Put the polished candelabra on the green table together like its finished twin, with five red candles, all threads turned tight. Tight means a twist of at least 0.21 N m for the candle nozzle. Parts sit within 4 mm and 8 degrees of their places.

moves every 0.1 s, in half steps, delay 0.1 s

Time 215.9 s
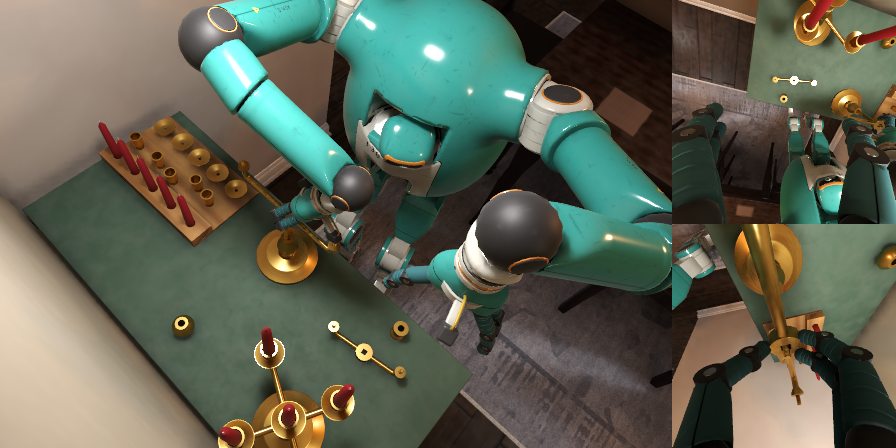C561 R499697359459586529426487434027t500477645i512523647m488519646e468618385 L551643294500600500414500552126t500575645i512426647m488426647e616618307

hold
hold
hold
R500520500
R500544500
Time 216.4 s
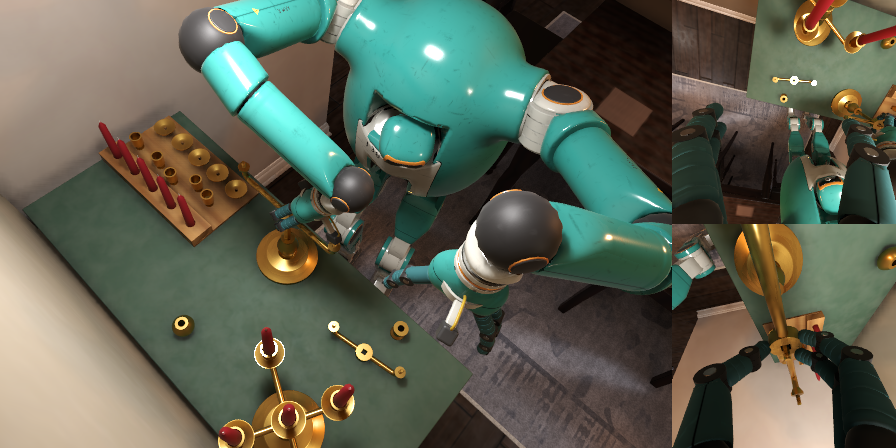C561 R499697359459586529426487434027t500477645i512523647m488519646e468619385 L551643294500600500414500552126t500575645i512426647m488426647e616618307

R500558500
R500562500e506534484
R502564501e508534484
R502560501
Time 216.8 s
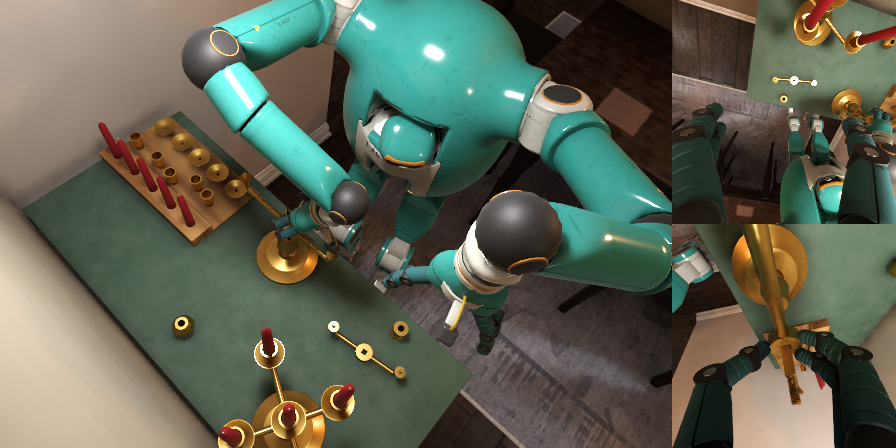C561 R499711359459586529426487434027t500477645i512523647m488519646e469627381 L551643294500600500414500552126t500575645i512426647m488426647e616618307

R500544500
R501528498
R501516498
R502514501
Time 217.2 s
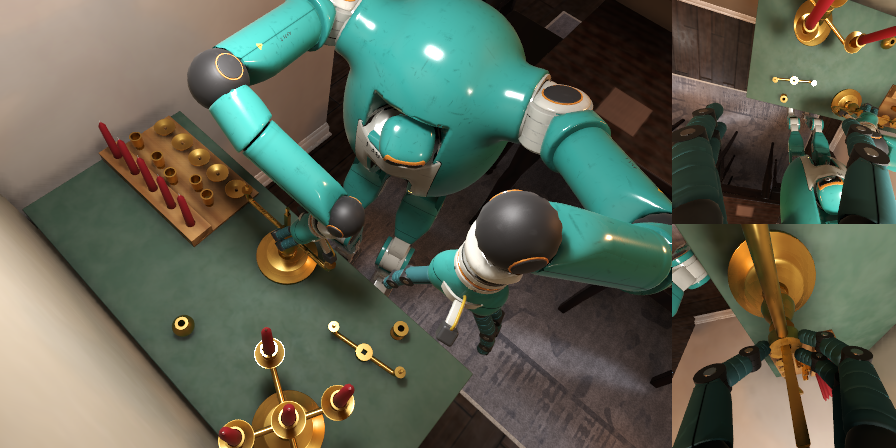C561 R499720359459586529426487434027t500477645i512523647m488519646e470632379 L551643294500600500414500552126t500575645i512426647m488426647e616618307

hold
hold
hold
R500500500t500510497i500489496m500495498
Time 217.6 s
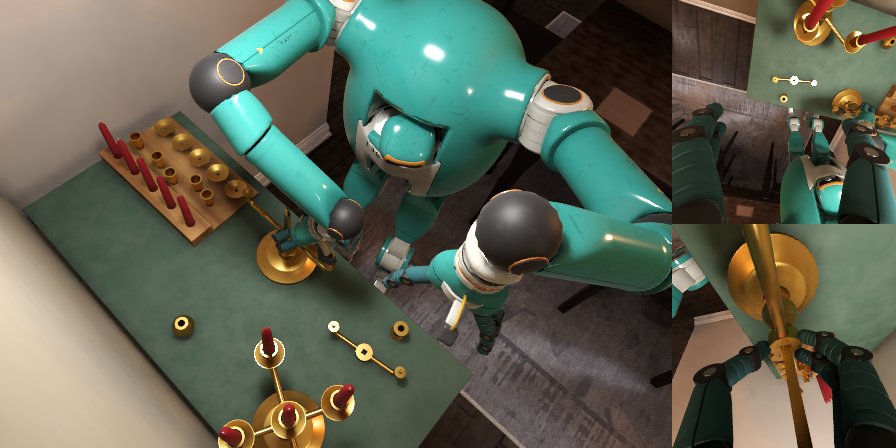C561 R499721359459586529426487434027t500477645i512523647m488519646e470633379 L551643294500600500414500552126t500575645i512426647m488426647e616618307

Rt500501500i500499500m500500501
Rt500499500i500501500m500502500
Rt500497500i500502500m500503500
Rt500497500i500503500m500505500
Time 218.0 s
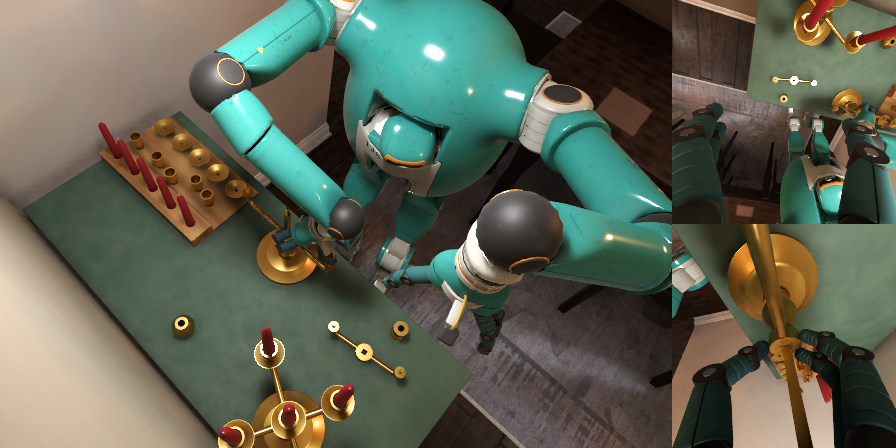C561 R499721359459586529426487434031t500475645i512525647m488520646e470633379 L551643294500600500414500552126t500575645i512426647m488426647e616618307

Rt500492500i500508500m500512500
Rt500487500i500513499m500516500
hold
Ri500506499
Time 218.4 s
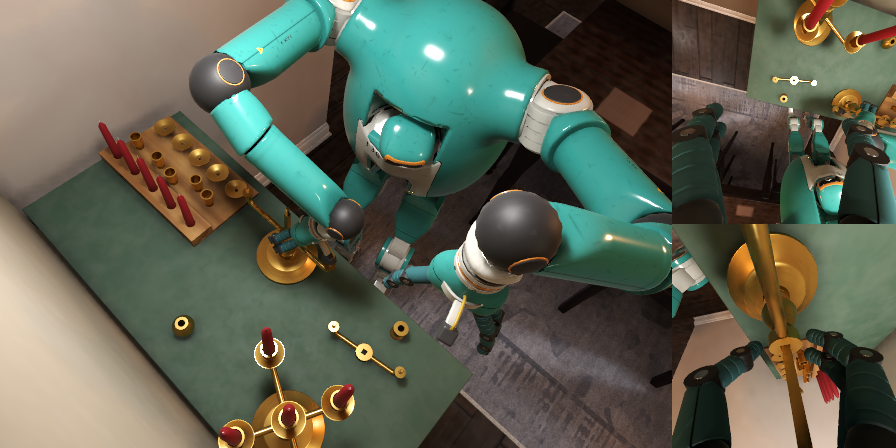C561 R499722359459586529426487434055t500463645i512536646m488535646e470633379 L551643294500600500414500552126t500575645i512426647m488426647e616618307

Ri500502500
hold
hold
R505488497
R515470489
